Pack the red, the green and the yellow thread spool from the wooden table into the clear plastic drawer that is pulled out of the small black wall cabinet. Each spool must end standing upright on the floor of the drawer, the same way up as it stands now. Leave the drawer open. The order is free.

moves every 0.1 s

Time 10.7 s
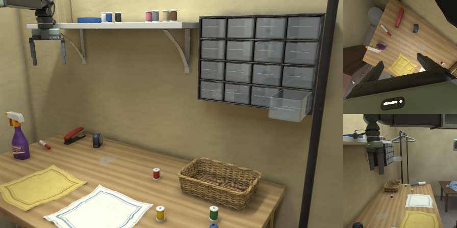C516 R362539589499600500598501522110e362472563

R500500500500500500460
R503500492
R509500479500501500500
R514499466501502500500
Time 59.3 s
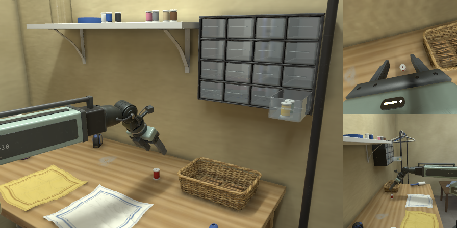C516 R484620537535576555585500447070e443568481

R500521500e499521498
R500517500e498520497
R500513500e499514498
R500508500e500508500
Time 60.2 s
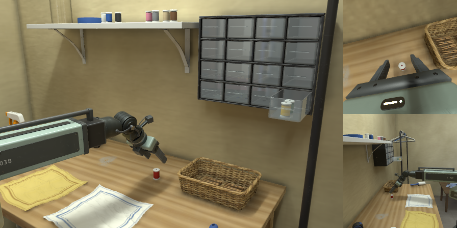C516 R484628537536574557585500447070e442578480

R500510500e500510500
R500518500e500517500
R500523500e501521501
R500525500e501522501
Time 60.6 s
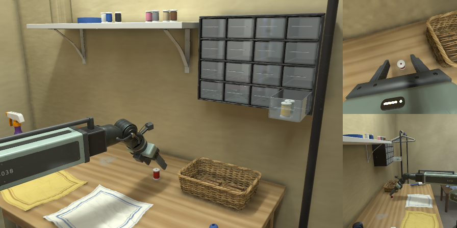C516 R484636537535575556585500447070e443585480

R500522500e500522500
R500516500e499517499
hold
R500501500
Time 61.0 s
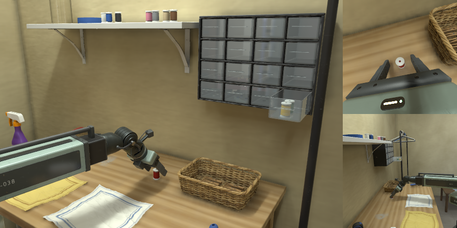C516 R484642537536574557585500447070e442592480

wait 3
R500500500500500500460
R500500500500500500460
R500500500500500500460
hold
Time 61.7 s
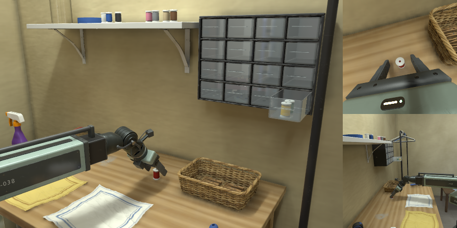C516 R484642537536575556585500447055e443592480

hold
R500500500500500500482
hold
hold
hold
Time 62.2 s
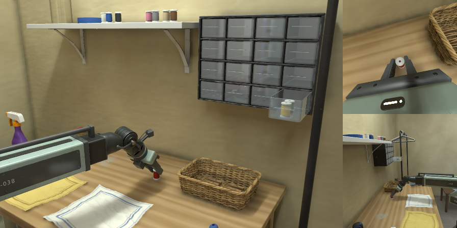C516 R484642537535575556585500447028e443592480

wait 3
R500500500500500500494
hold
hold
R500498500
R500491500e499492499
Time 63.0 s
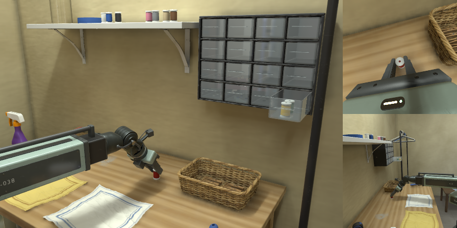C516 R484641537535575556585500447027e443591480

R500484500e499484500
R500481500e500482500
R500485500e500485499
hold
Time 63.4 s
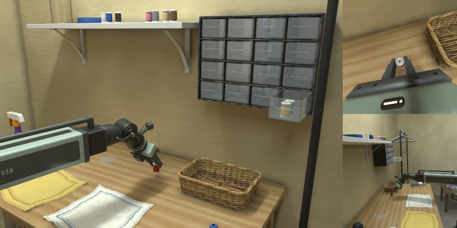C516 R484634537535575556585500447027e443584480

R500499500
hold
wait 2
R500499500
R500496500e500497500
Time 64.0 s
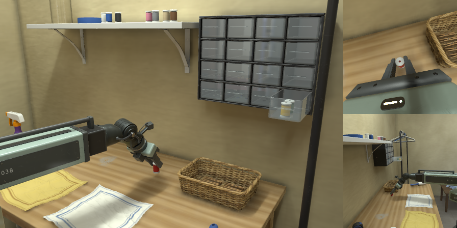C516 R484634537536575556585500447027e443584480

R500492500e500493500
R500489500e500490500
R500487500e499487500
R500484500e499484500
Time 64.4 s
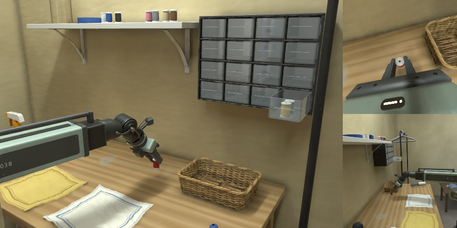C516 R484629537536575556585500447027e443580480

R500481500e499481499
R500477500e499480498
R500474500e498479497
R500472500e497479496
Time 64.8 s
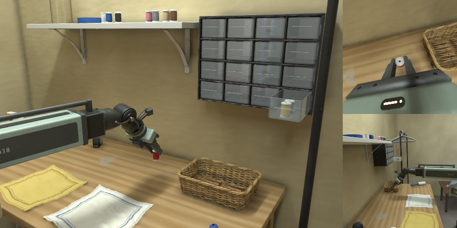C516 R484619537536574557585500447027e442571480

R500474500e498479498
R500475500e499479499
R500475500e499479499
R500474500e499479498
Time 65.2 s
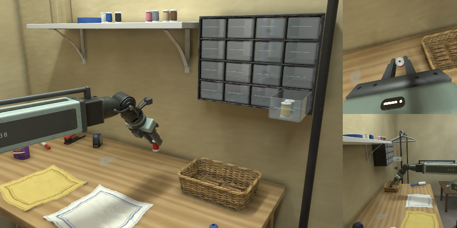C516 R484609537536573558585500447027e442561480

R500474500e499479499
R500475500e499479499
R500475500e499479499
R500475500e499479499
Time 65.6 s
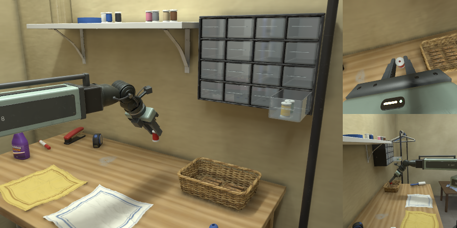C516 R484599537536573558585500447027e442551480

R500475500e499479499
R500475500e499479499
R500474500e499479499
R500474500e499479499
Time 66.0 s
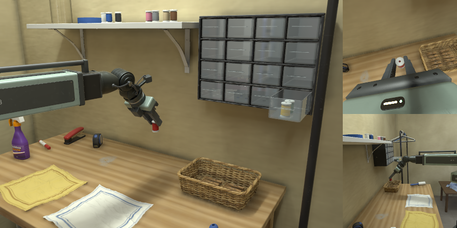C516 R484588537536573558585500447027e442541480

R500476500e500479500
R500476500e500479500
R500475500e499479499
R500474500e499479499
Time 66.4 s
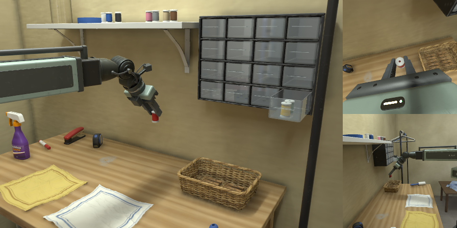C516 R484579537536573558585500447027e442531480

R500474500e499479499
R500475500e499479499
R500475500e499479499
R500475500e499479499
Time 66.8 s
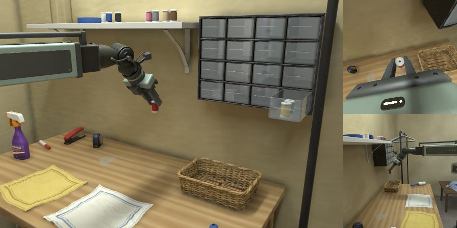C516 R484569537536573558585500447027e442521480

R500474500e499479499
R500475500e499479499
R500475500e499479500
R500475500e499479500
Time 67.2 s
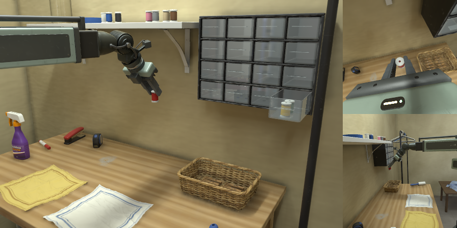C516 R484559537536573558584500447027e442511480

R500475500e499479499
R500474500e499479499
R500475500e499479499
R500476500e500479500
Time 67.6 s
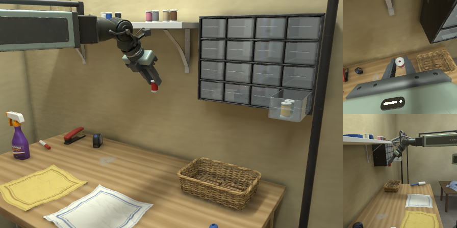C516 R484549537536573558585500447027e442501480

R500476500e500479500
R500478500e500479501
R500481500e501479502
R500485500e501483502
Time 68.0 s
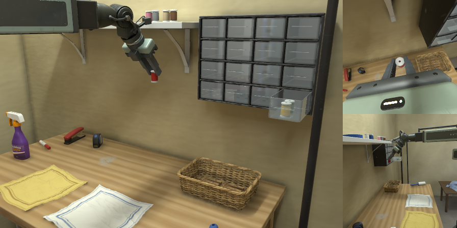C516 R484540537536575556585500447027e442491480

R500489500e500489500
R499493500e499493500
R500496500e499497500
hold
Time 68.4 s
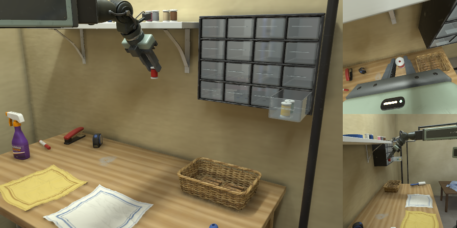C516 R484537536536575556585500447027e442487480

hold
hold
R513500494
R528500487
R539500481
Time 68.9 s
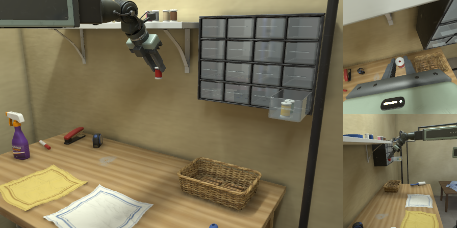C516 R490537534535575556585500447027e448487478

R544500477
R545499474
R545499472
R544500470
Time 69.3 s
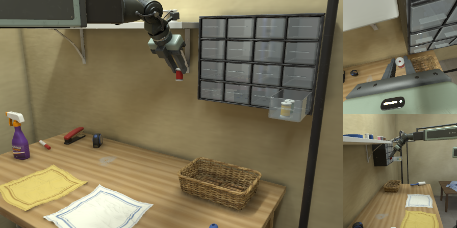C516 R510537523535574557585501447027e466487470

R542500468
R540500467
R540500466
R541500467
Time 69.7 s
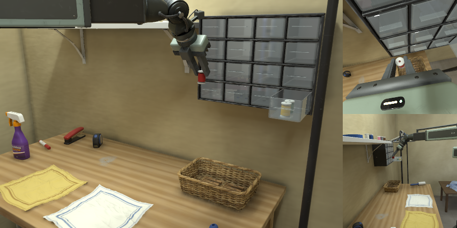C516 R528537509535574557585500447027e483487459

R542500470
R545500474
R547500477
R549500481
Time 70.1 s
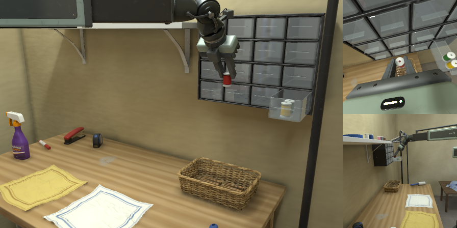C516 R549537497535575557585500447027e502487450

R550499483
R550499483
R549499483
R548499482
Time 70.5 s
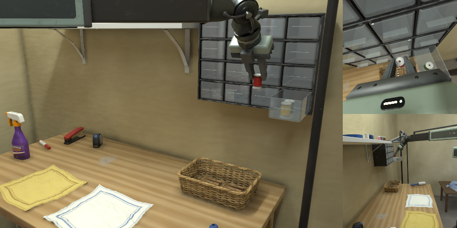C516 R571537490535574557585500447027e523487444

R547500480
R541500482
R533499485
R521499490
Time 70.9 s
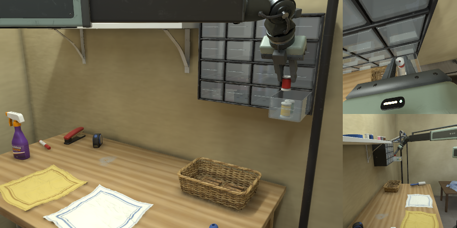C516 R589537482535574557585500447027e541487438

R512499494
R505499497
hold
R499500500500499500500
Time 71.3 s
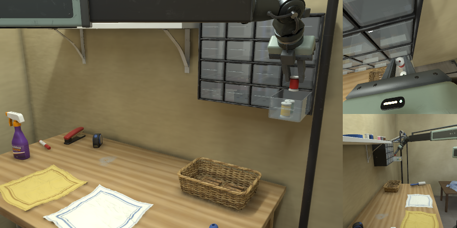C516 R593537480536574557584500446027e544487437

hold
hold
R500500501
R500505501e500505501
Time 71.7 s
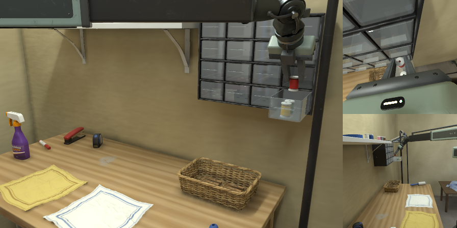C516 R593537480535574557585500447027e544487437

R500513500e500513500
R500521500e500519501
R500525500e501522502
R500527500e501522503
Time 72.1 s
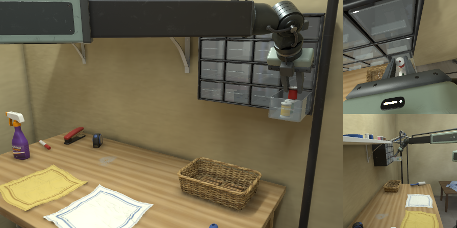C516 R593546480535575556585500447027e545495437

R500525500e501521502
R500520500e499521499
R500512500e498515498
hold
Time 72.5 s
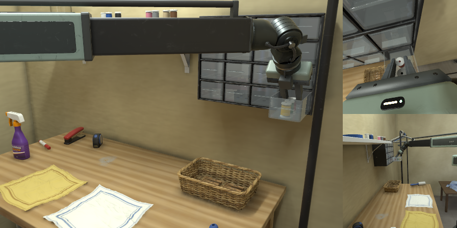C516 R593554480535574557585500447027e545504437

hold
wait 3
R500500500500500500510
R500500500500500500508
hold
